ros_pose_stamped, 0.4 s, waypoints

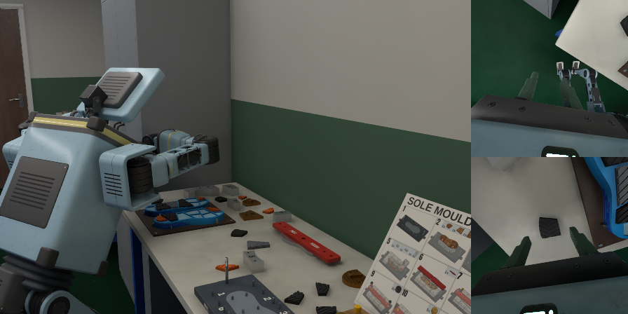R 453 28 44, 0 0 -100, -71 -70 1, 77. L 362 250 124, 0 0 -100, -28 -96 0, 44. Base. Camera -918 -1251 584, 82 53 -21, 54 -84 -1
right_pose: {position: {x: 0.4532, y: 0.0284, z: 0.0442}, orientation: {x: 0.922, y: -0.387, z: -0.001, w: 0.003}}
right_gripper: {position: 0.0766}
left_pose: {position: {x: 0.3620, y: 0.2501, z: 0.1240}, orientation: {x: 0.990, y: -0.142, z: 0.001, w: 0.002}}
left_gripper: {position: 0.0437}
base: {forward: 0.0000, left: 0.0000, turn_left: 0.000}

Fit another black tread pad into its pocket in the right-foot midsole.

right_pose: {position: {x: 0.4539, y: 0.0281, z: 0.0393}, orientation: {x: 0.922, y: -0.388, z: -0.001, w: 0.002}}
right_gripper: {position: 0.0596}
left_pose: {position: {x: 0.3620, y: 0.2501, z: 0.1242}, orientation: {x: 0.990, y: -0.142, z: 0.002, w: 0.002}}
base: {forward: -0.0003, left: 0.0001, turn_left: 0.000}
